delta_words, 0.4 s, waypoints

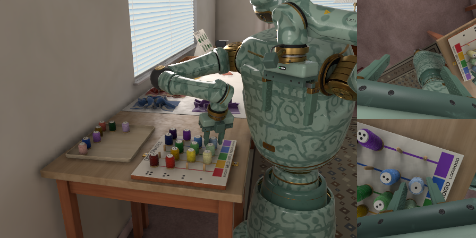R 110 480 1056, -7 95 29, 97 0 25, 42. L 240 248 696, 0 100 0, -51 0 86, 110. Base. Camera 524, -1 35 94, 100 3 0

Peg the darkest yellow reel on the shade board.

R left 1 up 23 away 1 tipaway 0 L right 0 B500500500
